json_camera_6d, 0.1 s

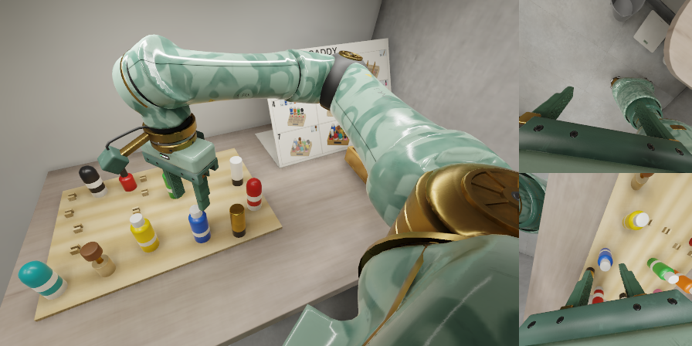R -122 41 431, 0 74 67, -87 -33 37, 48. L -398 330 64, -1 75 67, 75 -43 50, 110. Base. Head -52 42. Camera 1284, 0 -74 -67
{"right": {"position": [-0.122, 0.041, 0.431], "rotation": [-0.495, 0.584, -0.643, -0.869, -0.330, 0.369], "gripper": 0.048}, "left": {"position": [-0.398, 0.330, 0.064], "rotation": [-0.659, -0.505, 0.558, 0.752, -0.434, 0.495], "gripper": 0.110}, "base": [0.000, 0.000, 0.000], "head": [-0.899, 0.733]}

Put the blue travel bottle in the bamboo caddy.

{"right": {"position": [-0.121, 0.045, 0.435], "rotation": [-0.494, 0.584, -0.644, -0.869, -0.331, 0.368], "gripper": 0.048}, "left": {"position": [-0.398, 0.330, 0.064], "rotation": [-0.659, -0.504, 0.558, 0.752, -0.435, 0.495], "gripper": 0.110}, "base": [0.000, 0.000, 0.000], "head": [-0.899, 0.733]}
